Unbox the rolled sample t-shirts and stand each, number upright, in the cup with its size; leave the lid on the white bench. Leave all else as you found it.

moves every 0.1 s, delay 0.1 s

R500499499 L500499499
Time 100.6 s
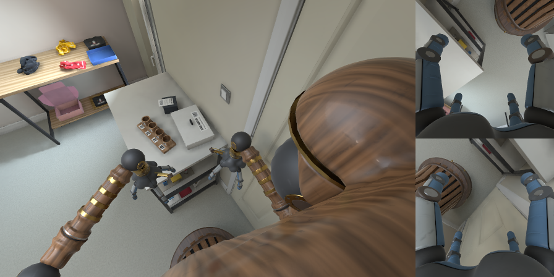C556 R527717347492600502588506546195t500390679i609500679m500609679r391500679e585666258 L432713326502600505562502421196t500610679i610500679m500390679r390500679e381655233

B501501499
B502503498
B504506496
B507509494
B510512492
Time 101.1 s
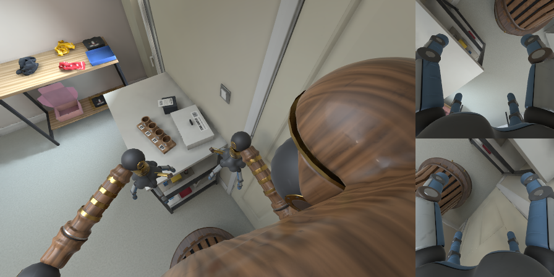C556 R526717348492600502588506546195t500390679i609500679m500609679r391500679e584666258 L432713327502600505562502421196t500610679i610500679m500390679r390500679e380655233

B512516490
B513519488
B516521486
B518523485
B520526483
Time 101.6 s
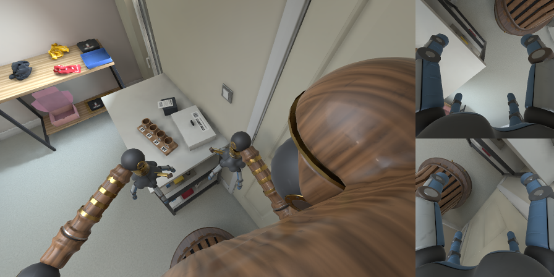C556 R527717348492600502588506546195t500390679i609500679m500609679r391500679e586666259 L432713327502600505562502421196t500610679i610500679m500390679r390500679e382655232

B522529481
B525532478
B526534477
B528537476
B530539474
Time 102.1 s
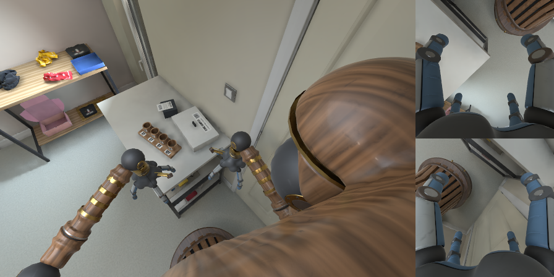C556 R527717348492600502588506546195t500390679i609500679m500609679r391500679e584666258 L432713327502600504562502421196t500610679i610500679m500390679r390500679e381655233

B532541472
B534543471
B535545470
B537547469
B538549467
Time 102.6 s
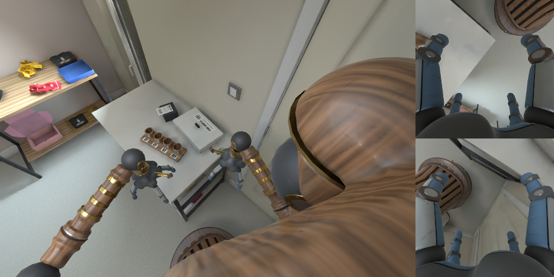C556 R527717348492600502588506546195t500390679i609500679m500609679r391500679e584666258 L432713327502600505562502421196t500610679i610500679m500390679r390500679e381655233

B540550466
B541552465
B542553464
B543554463
B544555463
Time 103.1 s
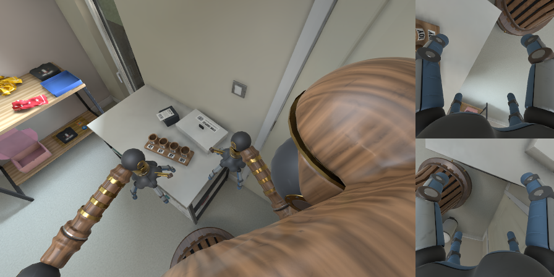C556 R527717348492600502588506546195t500390679i609500679m500609679r391500679e588666259 L432713327502600505562502421196t500610679i610500679m500390679r390500679e385655231

B544557462
B545558461
B546558461
B547558461
B547558461
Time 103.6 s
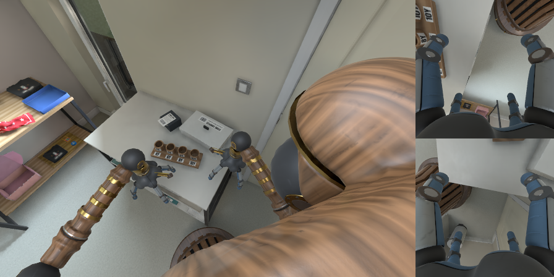C556 R527717348492600502588506546195t500390679i609500679m500609679r391500679e588666260 L432713327502600505562502421196t500610679i610500679m500390679r390500679e385655232

B547559460
B547559460
B547559460
B547559460
B546559460
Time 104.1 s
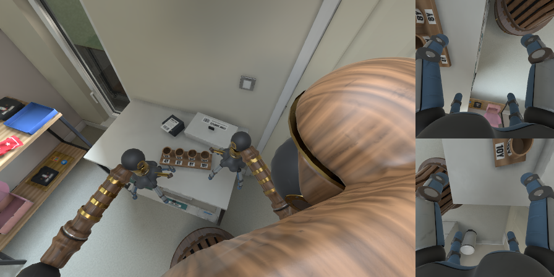C556 R527717348492600502588506546195t500390679i609500679m500609679r391500679e588666259 L432713327502600505562502421196t500610679i610500679m500390679r390500679e385655231

B546558461
B545557462
B545556462
B544555462
B543555463
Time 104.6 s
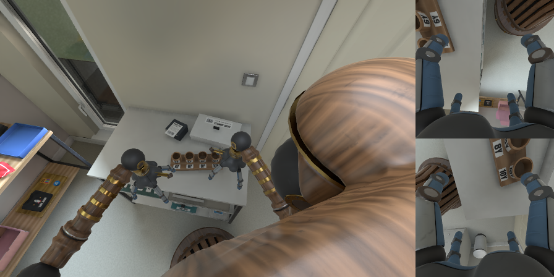C556 R527717348492600502588506546195t500390679i609500679m500609679r391500679e585666258 L432713327502600505562502421196t500610679i610500679m500390679r390500679e381655233

B542554464
B541552465
B540550466
B538549468
B537547469
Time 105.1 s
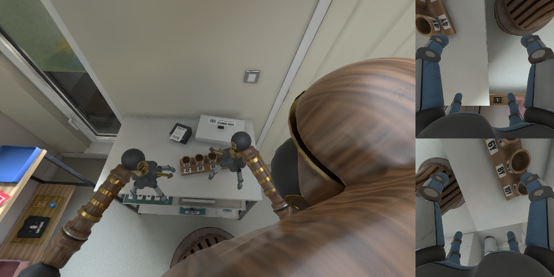C556 R527717348492600502588506546195t500390679i609500679m500609679r391500679e588666259 L433713327502600505562502421196t500610679i610500679m500390679r390500679e385655231

B535545470
B534543471
B532541472
B530539473
B528537475
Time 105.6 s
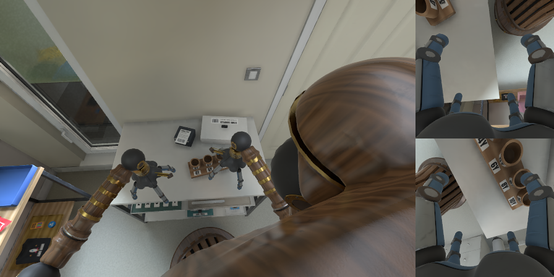C556 R527717347492600502588506546195t500390679i609500679m500609679r391500679e585666258 L433713326502600505562502421196t500610679i610500679m500390679r390500679e381655233

B527535477
B525532479
B522529481
B520526483
B518524484
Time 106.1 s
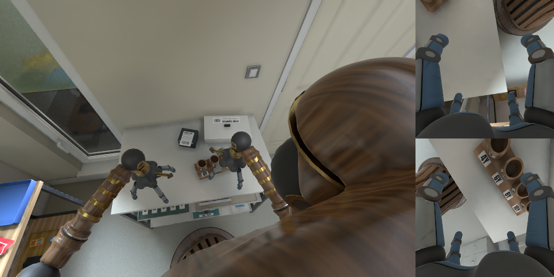C556 R527717347492600502588506546195t500390679i609500679m500609679r391500679e585666258 L433713326502600505562502421196t500610679i610500679m500390679r390500679e382655233

B516521486
B514518488
B512515490
B509513491
B507510494
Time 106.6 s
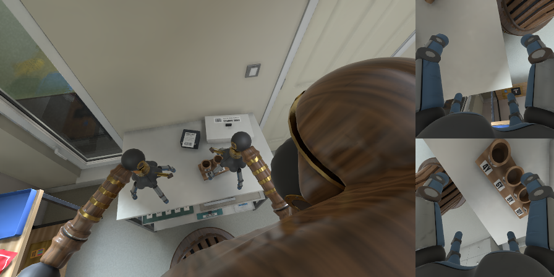C556 R527717347492600502588506546195t500390679i609500679m500609679r391500679e586666258 L433713326502600505562502421196t500610679i610500679m500390679r390500679e382655232

B505506496
B502503498
hold
hold
hold
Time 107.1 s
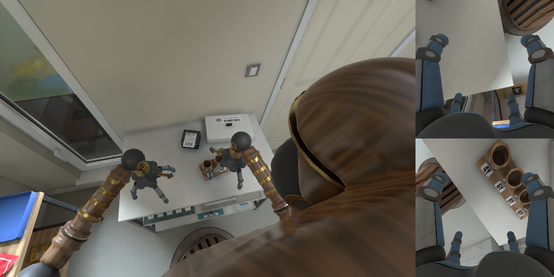C556 R527717347492600502588506546195t500390679i609500679m500609679r391500679e585666258 L432713326502600505562502421196t500610679i610500679m500390679r390500679e381655233

hold
L499500499
hold
hold
hold
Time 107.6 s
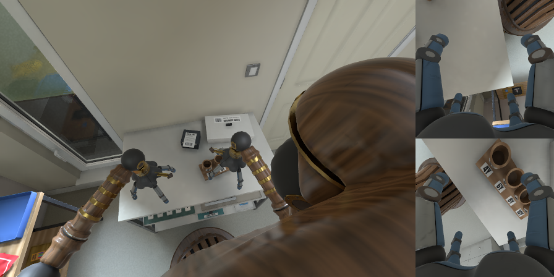C556 R527717347492600502588506546195t500390679i609500679m500609679r391500679e585666258 L432713326502600505562502421196t500610679i610500679m500390679r390500679e381655233

R501500509499499502500t500503500i498500500m500498500r502500500 L498499496502500501500
R502502521497497503500t500508500i492500500m500492500r508500500 L495500492505500501500
R503503530497496504500t500512500i488500500m500488500r512500500 L491500486509500502500
R504504537497495504500t500510500i489500500m500489500r511500500 L488500481513499503500
R504504542499494504500t500507500i489500500m500489500r511500500 L487499478514499504500
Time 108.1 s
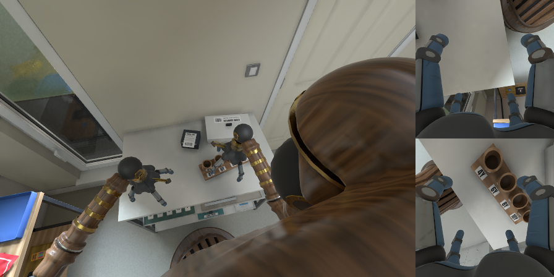C556 R528718358487599498586512550178t500401679i599500679m500599679r401500679e578670264 L429713323499599515561512422196t500610679i610500679m500390679r390500679e379655225

R504504546501494504500t500505500i489500500m500489500r511500500 L488499479514500504500
R505504549504494502500t500505500i489500500m500489500r511500500e456510533 L491500484510500503500
R505505549507495501500t500506500i489500500m500489500r511500500 L495500489506500501500
R505506547508496500500t500507500i489500500m500489500r511500500 L498500495
R506505544507497499500t500508500i489500500m500489500r511500500
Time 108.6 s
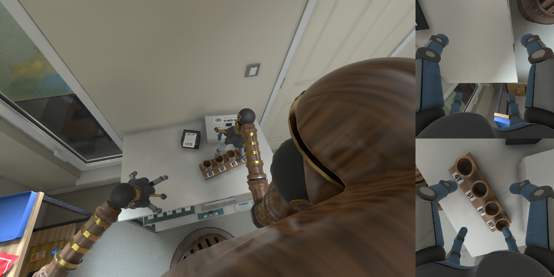C556 R530721387480598501578515561149t500412679i581500679m500581679r419500679e547677285 L424713315494594534561530427196t500610679i610500679m500390679r390500679e373653204

R506504543507498498500t500509500i489500500m500489500r511500500e440496531
R508504545508498498500t500509500i489500500m500489500r511500500e451491534
R511504548509497498500t500509500i488500500m500488500r512500500
R511504549509496498500t500509500i488500500m500488500r512500500
R512505550508495499500t500509500i488500500m500488500r512500500
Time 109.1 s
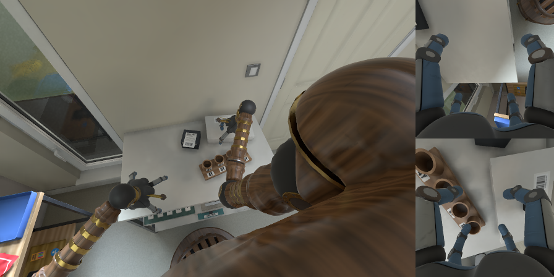C556 R534724409480597510574508567121t500425679i565500679m500565679r435500679e524673300 L425713315495594533561530426196t500610679i610500679m500390679r390500679e374653203

R512505549506494500500t500511500i487500500m500487500r513500500
R512504546504494501500t500512500i487500500m500487500r513500500
R511503542502494502500t500512500i487500500m500487500r513500500
R511502537501494502500t500513500i487500500m500487500r513500500
R509501529500495501500t500513499i487500499m500487499r513500499
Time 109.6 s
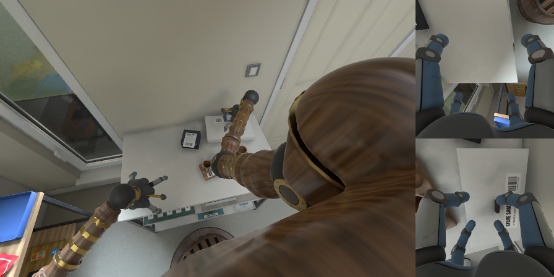C556 R539727434474596513565508576084t500443679i546500679m500546679r454500679e516662326 L425713315495594533561530426196t500610679i610500679m500390679r390500679e374653203

R506501519500496501500t500513499i486500499m500487499r513500499
R504499510t500513500i487500500m500487500r513500500
R502499503t500512500i495500500m500494500r506500500
R501498500t500512500i495500500m500495500r505500500 L500499498
Rt500512500i497500500m500497500r503500500
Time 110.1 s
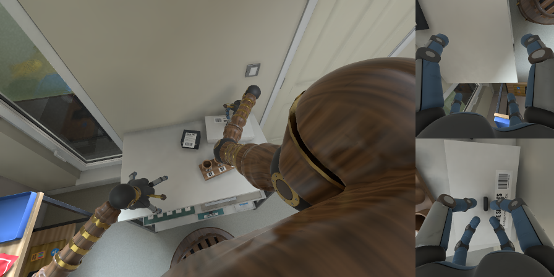C556 R541728442472595511561509579047t500463679i530500679m500530679r470500679e519655339 L425713315495594533561530426196t500610679i610500679m500390679r390500679e373653203

R500499499500500500500t500504498i489500496m500490496r510500496
Rt500499500i499500500m500499500r501500500
Rt500502499i498500499m500498499r502500499
Rt500513495i486500493m500486493r514500493
R500498498t500524488i470500482m500470482r530500482
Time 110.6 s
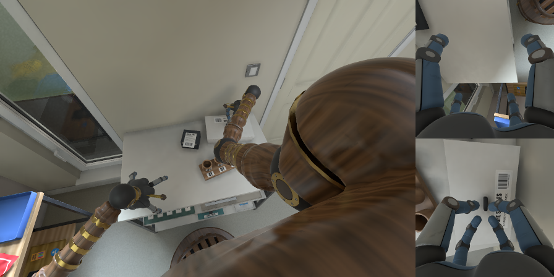C556 R541728442472595511561509579034t500471678i524500678m500525678r475500678e519655339 L425713315495594533561530426196t500610679i610500679m500390679r390500679e373653203

R500497497t500496502i505500502m500505502r495500502 L500499497
Rt500490506i516500508m500515508
Rr484501508
hold
hold
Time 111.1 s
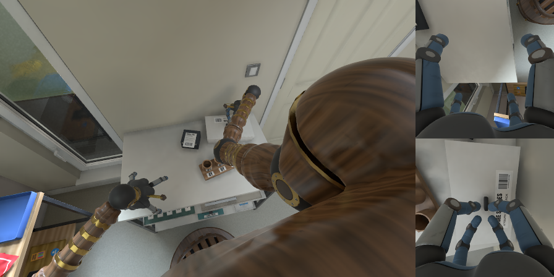C556 R541728442472595511561509579032t500473678i526500678m500525678r475500678e519655338 L425713314495594533561530426196t500610679i610500679m500390679r390500679e373652203

R499502499
R498505500
R496511501500499500500
R495517502
R494520503
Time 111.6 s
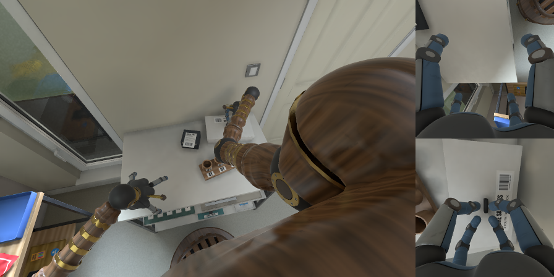C556 R540732443472595510561509579034t500473679i527500679m500526679r474500679e519655339 L425713314495594533561530426196t500610679i610500679m500390679r390500679e373652203

R494518502
R496513501
R498507500
R499502499
R500500499
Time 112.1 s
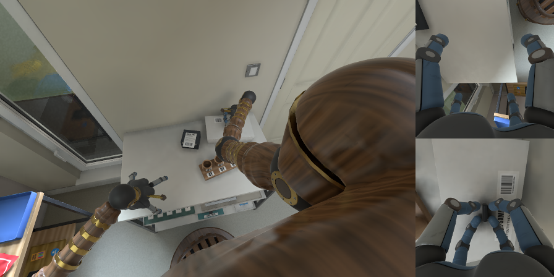C556 R538740444472595510560509579034t500473679i527500679m500526679r474500679e521654340 L425713314495594533561530426196t500610679i610500679m500390679r390500679e373652203

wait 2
Rt500502500i497500500m500497500r502500500
Rt500505500i495500500m500495500r504500500
Rm500495500r504500500
Rt500505500i494500500m500494500r505500500
Rt500505500i494500500m500494500r505500500
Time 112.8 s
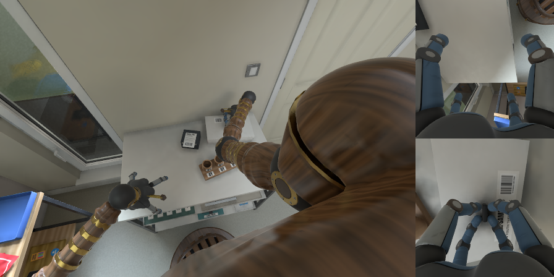C556 R538740444472595511561509579025t500477679i523500679m500522679r477500679e521654340 L425713314495594533561530426196t500610679i610500679m500390679r390500679e373652203

Rt500505500i499500500m500494500r500501500
Rt500502499i495500497m500496498r504501498
Rt500507495i487499492m499488492r512501493
Rt500512492i479499488m499481487r520500489
Rt500514492i479498488m498479487r521501488
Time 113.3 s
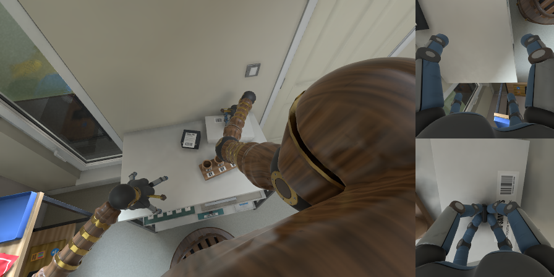C556 R538740444472595510561509579014t500482677i517503677m502516677r483497677e521654340 L425713314495594533561530426196t500610679i610500679m500390679r390500679e373652203

Ri482496490m496482489r516504491
Ri483494490r512507493
Ri483493490m495482489
Ri483492490r512508493
hold
R500498499i483491490m494482489r512509493
R500494499
R500488498i483489490m493482489r512511493
R500479498
